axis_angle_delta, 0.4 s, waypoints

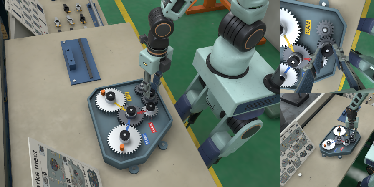R 299 -32 101, 0 0 -100, -91 -41 1, 31. Base. Camera 605 551 828, -27 -60 -75, -94 34 7

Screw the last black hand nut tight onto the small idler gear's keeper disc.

rotation: 0.32 -0.92 0.21 0.1; gripper: 4.6
